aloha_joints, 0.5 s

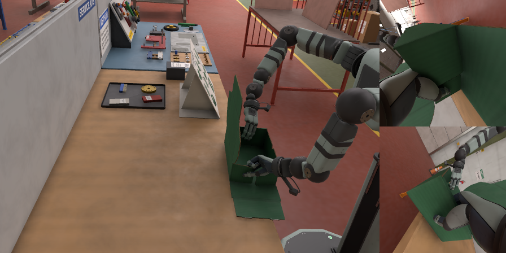R joints 104 44 36 101 -5 -17 -120, 486 -128 46, 25 21 -95, 3 98 22, 9, tips 13 30 103, 19 50 106, 4 51 105, -10 53 101. L joints 104 18 4 104 -54 27 -146, 540 117 44, 84 -3 -54, 4 100 0, 0, tips 9 -33 104, 19 -42 105, 5 -43 104, -8 -36 47. Torso joints 785. Base. Camera 829 1033 747, -8 -87 -49, -100 5 7
[1.810, 0.315, 0.067, 1.815, -0.935, 0.465, -2.545, 0.00, 0.009, -0.033, 0.104, 0.019, -0.042, 0.105, 0.005, -0.043, 0.104, -0.008, -0.036, 0.047, 1.811, 0.774, 0.630, 1.766, -0.087, -0.305, -2.089, 0.11, 0.013, 0.030, 0.103, 0.019, 0.050, 0.106, 0.004, 0.051, 0.105, -0.010, 0.053, 0.101, 0.785, 0.000, 0.000, 0.000]

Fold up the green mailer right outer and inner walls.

[1.785, 0.315, 0.068, 1.794, -0.952, 0.468, -2.572, 0.00, 0.018, -0.070, 0.081, 0.015, -0.024, 0.095, 0.003, -0.028, 0.094, -0.008, -0.036, 0.047, 1.824, 0.787, 0.624, 1.771, -0.083, -0.315, -2.092, 0.00, 0.015, 0.051, 0.094, 0.017, 0.031, 0.098, 0.004, 0.041, 0.101, -0.010, 0.050, 0.101, 0.785, 0.000, 0.000, 0.000]
